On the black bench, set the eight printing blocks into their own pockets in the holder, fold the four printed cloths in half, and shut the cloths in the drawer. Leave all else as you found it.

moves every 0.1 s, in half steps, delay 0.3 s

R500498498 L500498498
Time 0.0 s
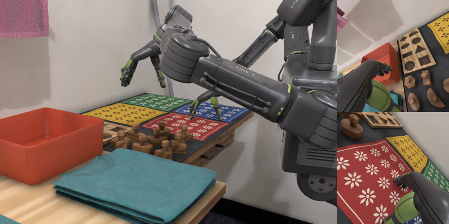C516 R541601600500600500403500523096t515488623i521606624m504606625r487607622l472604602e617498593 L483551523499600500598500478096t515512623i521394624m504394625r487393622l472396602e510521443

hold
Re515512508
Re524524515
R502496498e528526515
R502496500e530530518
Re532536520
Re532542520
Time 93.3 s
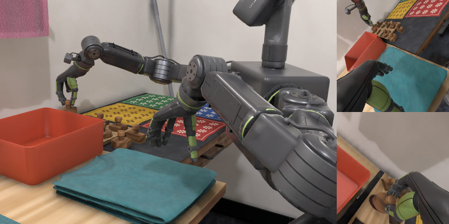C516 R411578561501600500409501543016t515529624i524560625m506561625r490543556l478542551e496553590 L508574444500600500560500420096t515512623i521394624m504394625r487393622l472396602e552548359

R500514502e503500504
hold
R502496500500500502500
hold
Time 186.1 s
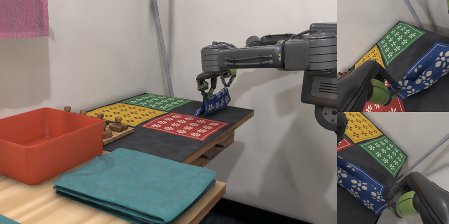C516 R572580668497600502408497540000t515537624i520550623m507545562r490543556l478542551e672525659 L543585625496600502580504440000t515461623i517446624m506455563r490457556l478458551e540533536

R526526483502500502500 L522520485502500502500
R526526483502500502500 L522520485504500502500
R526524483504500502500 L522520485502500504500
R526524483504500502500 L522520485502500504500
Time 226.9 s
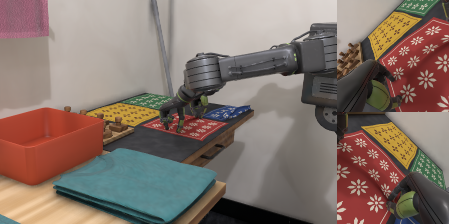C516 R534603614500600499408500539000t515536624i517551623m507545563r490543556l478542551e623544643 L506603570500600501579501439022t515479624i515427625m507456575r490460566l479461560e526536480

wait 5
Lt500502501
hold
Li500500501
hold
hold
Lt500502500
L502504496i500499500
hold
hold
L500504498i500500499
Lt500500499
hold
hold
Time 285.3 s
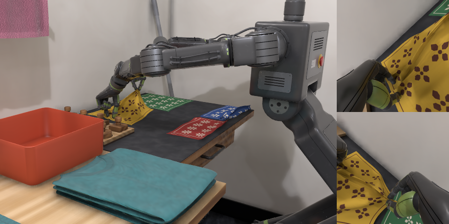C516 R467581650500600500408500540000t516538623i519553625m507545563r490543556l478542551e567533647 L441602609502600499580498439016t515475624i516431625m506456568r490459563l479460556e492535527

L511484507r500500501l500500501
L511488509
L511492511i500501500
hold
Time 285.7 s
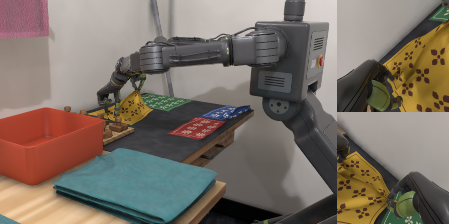C516 R467581650500600500408500540000t516538623i519553625m507545563r490543556l478542551e567533647 L442598610501600499580499439025t515481624i515425625m506456573r490459566l479461559e492533526

L506498503
L504498500
hold
hold
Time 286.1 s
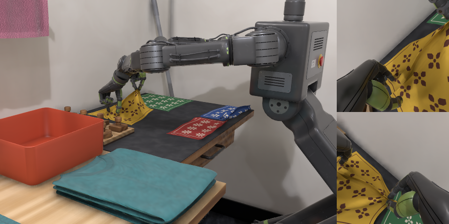C516 R467581650500600500408500540000t516538623i519553625m507545563r490543556l478542551e567533647 L444597611501600499580499439024t515481624i515426625m506456574r490460566l478461560e492532527

L498498496t500495500i500505500
L495498493
L493498491502500500500t500495500i500505500
L493500489t500496500i500505500
L495500491t500496500
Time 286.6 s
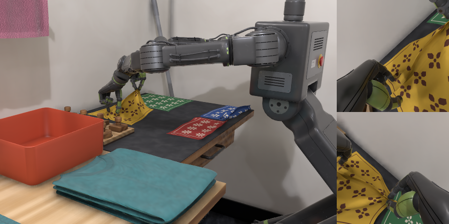C516 R467581650500600500408500540000t516538623i519553625m507545563r490543556l478542551e567533647 L443597611501600499580499439021t515478624i515428626m506456574r490460566l478461560e492532527

L498498496t500498499i500503499
L500502498t501493498i501507498m500500499r500500498l500500498
L502506498t500498500i500503500m499500500r500500499l501500500
L504510500t500496499i500505499m500500499r500500499l501500499
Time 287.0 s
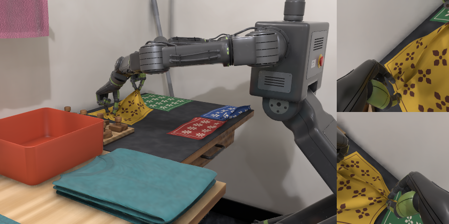C516 R467581650500600500408500540000t516538623i519553625m507545563r490543556l478542551e567533647 L441598609501600500579499439013t515473624i515434626m507456574r490460566l478461560e492533526

L504510500t500493498i501507498m500500497r500500497l501500497
L502508500t499502501i499497501m500500501r500500501l500500501
L502504498
Ll500500502
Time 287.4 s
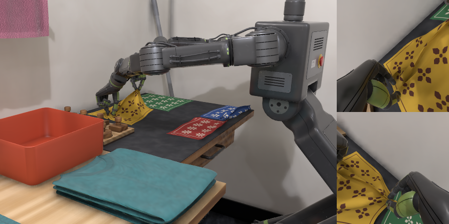C516 R467581650500600500408500540000t516538623i519553625m507545563r490543556l478542551e567533647 L441600609501600500579499439006t516469623i516439624m506457573r490460565l479461558e492533526

L502498500i500498500
L502498500
hold
L504498500
L504502502
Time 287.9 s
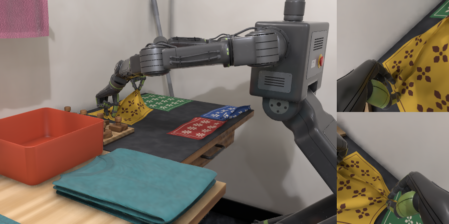C516 R467581650500600500408500540000t516538623i519553625m507545563r490543556l478542551e567533647 L441601609501600500579499439010t515471624i515435625m506456574r490460566l479461559e492534526

L504508502
L504512502
L504510500
L504510500
Lt501500500
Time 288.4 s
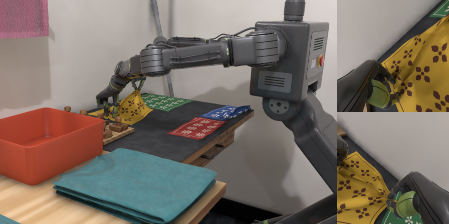C516 R467581650500600500408500540000t516538623i519553625m507545563r490543556l478542551e567533647 L441602609501600500579499439010t515471624i515435625m506456574r490460566l479461559e492535527

Li500498501
L506508499t501499500i499497501
L506508499
hold
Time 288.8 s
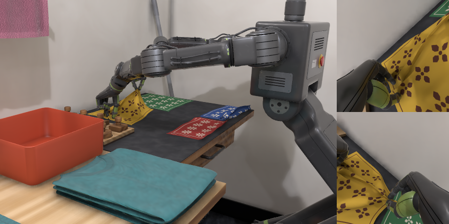C516 R467581650499600500408499540000t516538623i519553625m507545563r490543556l478542551e567533647 L441603609500600500580500439011t514472625i515437625m506456574r490460566l479461559e493535528

Li499496501
hold
Lt501494500i500503501
L506508499i501504500
L508508497t501494500i501506500
L511508495498500498500t500494500i501507500
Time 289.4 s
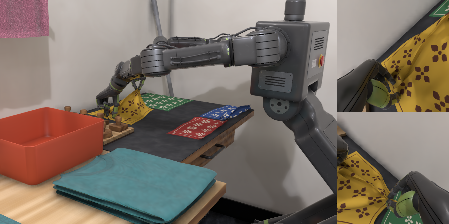C516 R467581650500600500408500540000t516538623i519553625m507545563r490543556l478542551e567533647 L441603609500600500579500439010t514472625i515436625m506456574r490460566l479461559e493535527

Lt500494499i500503499
L513508495t500494500
L513508493t500495500
Lt500496500
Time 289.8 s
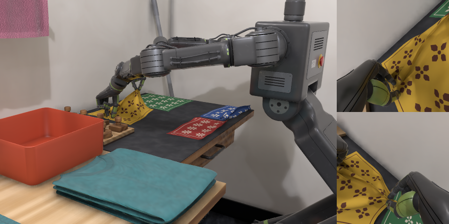C516 R467581650500600500408500540000t516538623i519553625m507545563r490543556l478542551e567533647 L441602609500600501580500439003t515466625i515438627m506457574r490460566l479461559e492535527

L511508495496500498500t500494500i501504499
Lt500495500
Lt500496500
Lt500499499i501507499
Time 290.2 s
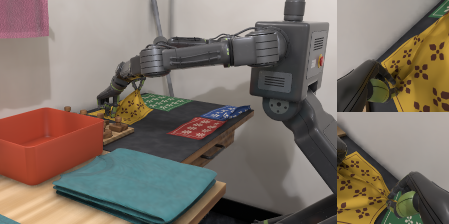C516 R467581650500600500408500540000t516538623i519553625m507545563r490543556l478542551e567533647 L442603609500600501580500439000t515459625i515436626m506456574r490460566l479461559e492535526

Lt500494498i502514497m500500498r500500499l500500499
Lt501490496i503518495m500500497r500500497l500500497
Lm500500497l501500497
Lm500500497r500500497
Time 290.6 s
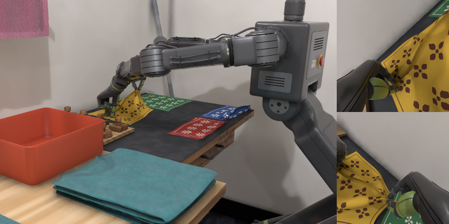C516 R467581650500600500408500540000t516538623i519553625m507545563r490543556l478542551e567533647 L442602609500600500580500440000t515454625i515434627m506456574r490460566l479461559e492535526

Lm500500497r500500497l501499498
L502498500500500500500m500500497l500500498
Lm500500497r500500497l500500498
Lm500500497l500500498
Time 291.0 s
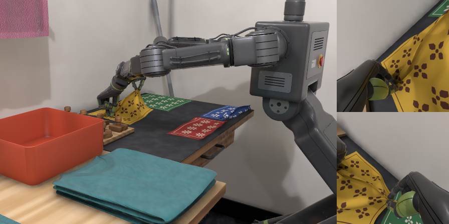C516 R467581650500600500408500540000t516538623i519553625m507545563r490543556l478542551e567533647 L442603609500600500580500440000t516452624i516438626m506456571r490460563l479461556e492535526

Lm500500497r500499497l500499498
L502498500m500500497l500499498
Lm500500497
Lm500499498r499499498l500499499
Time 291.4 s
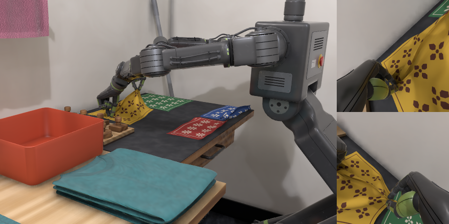C516 R467581650500600500408500540000t516538623i519553625m507545563r490543556l478542551e567533647 L442602609500600500580500440000t516453624i516439626m506456567r490460560l479460554e492535526

Ll500499499
Lm500499499
L504500498t500494498i501511497m500500501r500500501
L506506497t499505500i500504498m500500502l501502502
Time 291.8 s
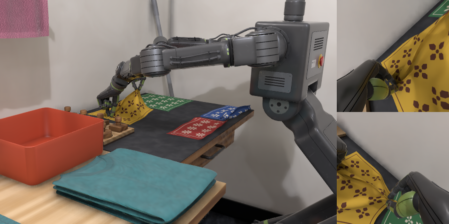C516 R467581650500600500408500540000t516538623i519553625m507545563r490543556l478542551e567533647 L442602609501600500580499440000t516453624i516439626m506455563r490458556l478459551e492535526

L506508497498500498500t499517501i499496499m500501506r500501506l500501505
L506506497498500498500t500520501i500494500m500501509r500501505l501502507
L506506499t500517500i500494500
Li500494501m500500505r500500502l501501504
L504504500t499506500i499494501r500500502l500500502
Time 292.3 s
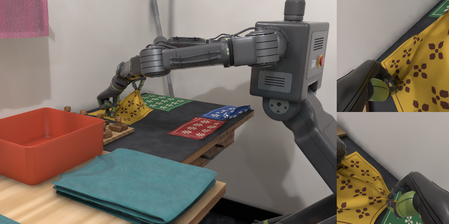C516 R467581650500600500408500540000t516538623i519553625m507545563r490543556l478542551e567533647 L442603609501600500580499439000t515458624i515438625m507455566r490459559l478460553e492535526

L502504500t500504500i499493501r500500502
Lt500501500r500500502
Lt500499500i499492501r500500502
Li499495501
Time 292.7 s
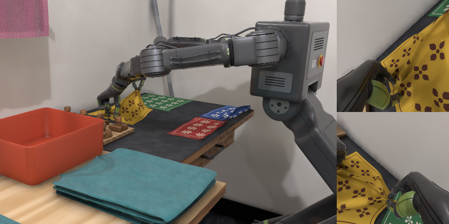C516 R467581650500600500408500540000t516538623i519553625m507545563r490543556l478542551e567533647 L443603609501600500580499440013t515474624i516436625m507456574r490460563l479461559e492535526

Lt500494499i500502500m500500499r500500499l500500499
Lt501490498i501506499m500500497r500500497l501500497
Lt501489498i501507499
Lm500500497r500500497l501499497
Lt500498500m500500497r500500497l501500497
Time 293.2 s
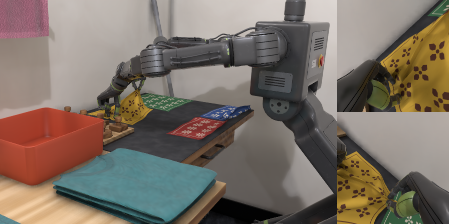C516 R467581650500600500408500540000t516538623i519553625m507545563r490543556l478542551e567533647 L443603609501600500580499440013t515474624i515436624m507456574r490460566l478461560e492535526

Lt499501501i500503500m500500497l500500498
Li500502500m500500497r500500497l500500498
Lt500502501i500501500m500500497r500499498
L504502498m500500499r500499500l500499500
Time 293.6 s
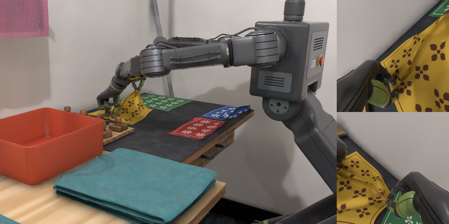C516 R467581650500600500408500540000t516538623i519553625m507545563r490543556l478542551e567533647 L442603609501600500580499440001t516464622i516440624m507456570r490460561l479460556e492535526

L504496498t500502500m500500501r500499502
L504488498i500500501m499500503l500500502
L504476498m499500503r500500502
L502468500t499506501i499493501r500500502l500500502
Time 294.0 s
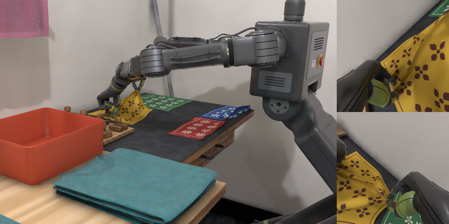C516 R467581650500600500408500540000t516538623i519553625m507545563r490543556l478542551e567533647 L442603609501600500580499439003t515466624i516440624m507456566r490459559l479460554e492535526

L500468502t500506501m500500502r500500502l500500502
L500478502m500500502r500500502
Lm500500502r500500502l500500502
Lm500500502r500500502
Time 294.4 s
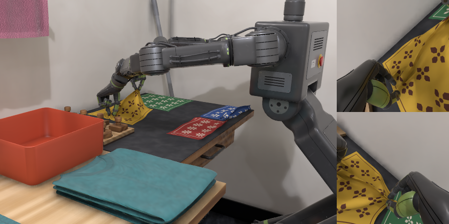C516 R467581650500600500408500540000t516538623i519553625m507545563r490543556l478542551e567533647 L442599609501600500580499440006t515469624i516438626m506456570r490459562l478460556e492533525

Lm500500502
L500496500t500510500i500491500m500500502r500501501l501501501
L498496504502500502500t500513500i500487500r500501501
L493494507502500504500
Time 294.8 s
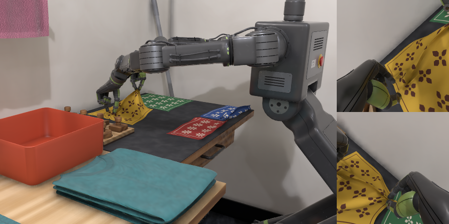C516 R467581650500600500408500540000t516538623i519553625m507545563r490543556l478542551e567533647 L442597609501600499580499440013t515473624i515433626m506456572r490459565l478460559e492532526

L491494507502500504500t500506500
L493494507
L495494505502500502500
hold
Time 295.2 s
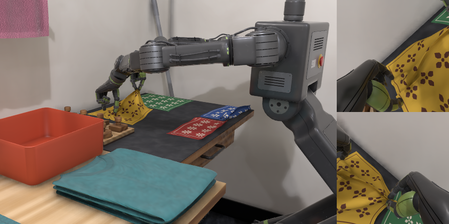C516 R467581650500600500408500540000t516538623i519553625m507545563r490543556l478542551e567533647 L440596610500600500580500439032t515485624i515421626m506456574r490460566l479461559e492532526

L500498500
L502498500500500502500
hold
L502500500
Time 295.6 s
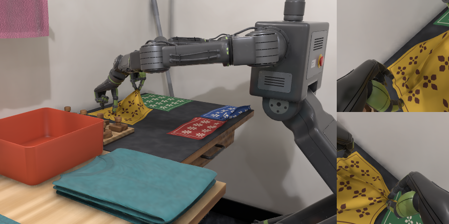C516 R467581650500600500408500540000t516538623i519553625m507545563r490543556l478542551e567533647 L439596611499600501580502439033t515487624i515420626m506456574r490460566l479461559e492532528

L502506498
L504512498
L504516500
L504516500
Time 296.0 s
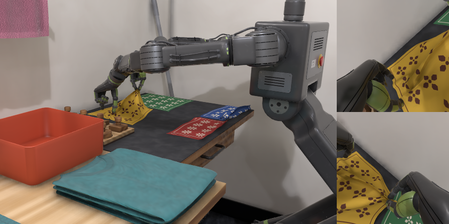C516 R467581650500600500408500540000t516538623i519553625m507545563r490543556l478542551e567533647 L439596611498600501580502440033t515487624i515420626m506456574r490460566l479461559e492532528

L504512500
L502506498
L502502498
hold
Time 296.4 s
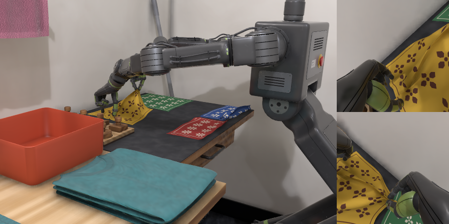C516 R467581650500600500408500540000t516538623i519553625m507545563r490543556l478542551e567533647 L439600611498600501580502439033t515487624i515420626m506456574r490460566l479461559e493534528

hold
hold
L504502500
L504508502500500498500
L504512500
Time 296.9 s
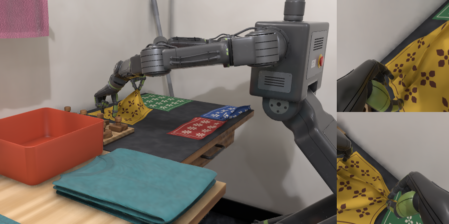C516 R467581650500600500408500540000t516538623i519553625m507545563r490543556l478542551e567533647 L439601611498600501580502439033t515487624i515420626m506456574r490460566l479461559e493535529

L504512500
L504512498498500500500
hold
L504510498
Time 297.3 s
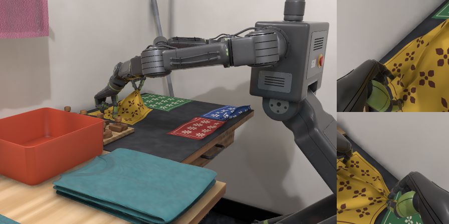C516 R467581650500600500408500540000t516538623i519553625m507545563r490543556l478542551e567533647 L439603611499600501580502439034t515487624i515420626m506456574r490460566l479461559e493536529

L504508498
Li501499499
hold
hold
Lt501499500
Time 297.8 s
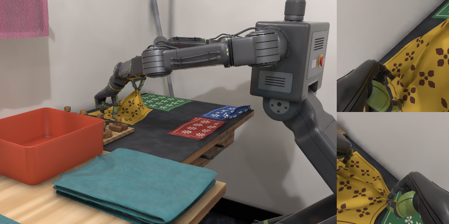C516 R467581650500600500408500540000t516538623i519553625m507545563r490543556l478542551e567533647 L439603611499600501580501440034t515487624i515420625m506456574r490460566l479461559e493536530

Lt501495500i500505500
L506506497t500488500i499512501
L509506495
L509506495t501500500i500512500
L509508493t501494499i501509498
L511508493t502487498i503515497m500500497r500500497l500500498
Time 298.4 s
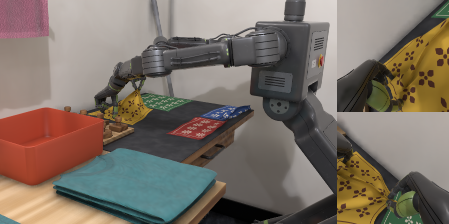C516 R467581650500600500408500540000t516538623i519553625m507545563r490543556l478542551e567533647 L439603611499600500580501439031t514485624i515422625m506456574r490460566l479461559e493536530

L513506491t502481496i503519495
L511506493m500500497r500500497l501500497
L508506497t502486497i501509498m500500497r500500497
L506502497m500500497l501499497
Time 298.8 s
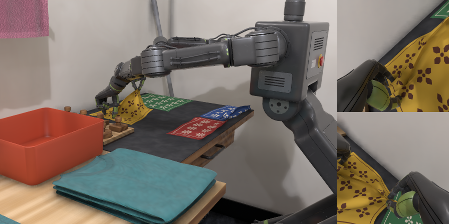C516 R467581650500600500408500540000t516538623i519553625m507545563r490543556l478542551e567533647 L440603611499600501580502439018t514477624i515431625m506456573r490460565l479461559e493536528

L506502497t501492498i500505499m500500497r500500497
L506504499t501495499i500503499m500500497r500500497l500500498
Lt500498500i499501500m500500497l500500498
L504504498t500500501i499499501m500500497r499499498l500500498
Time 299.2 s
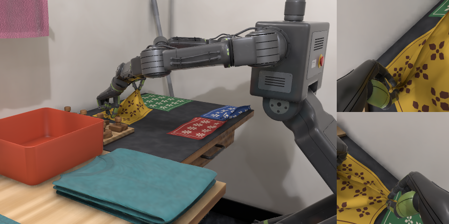C516 R467581650500600500408500540000t516538623i519553625m507545563r490543556l478542551e567533647 L442603609499600501580501439000t515464622i517445622m506456569r491460561l479461556e493536527

Lt500502502i499498502m500499498l500499499
Lt500503502i499497502m500499500r499498500
Lm500500502r500499501l500500501
Lm500501504r500500503l500500502
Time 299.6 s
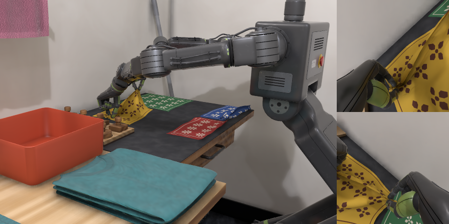C516 R467581650500600500408500540000t516538623i519553625m507545563r490543556l478542551e567533647 L442603610499600501580501439000t515463622i516444623m506456565r490460558l479460553e492536527

Lt501501501i500499501m500501504r500500503l500501503
Lt501496499i500504499
Lt502491497i502509497m500500499r500499499l501500499
Lt502489497i502510497m500500497r500499497
